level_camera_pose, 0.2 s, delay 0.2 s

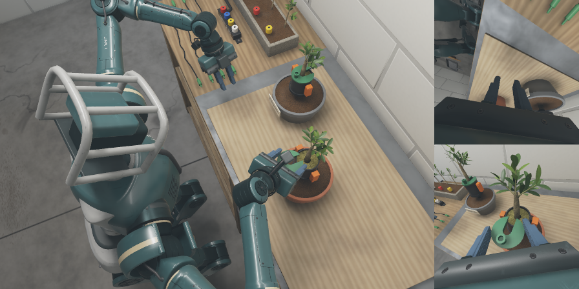R 114 867 397, 52 58 62, 77 -1 -63, 67. L -51 947 720, 26 91 -33, 81 -2 59, 28. Base. Camera 1922, -8 88 46, 100 9 0
R528717349552558562577499437067 L487737430526591467581498559028 B500500500

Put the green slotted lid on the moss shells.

R529717349551558563578499437057
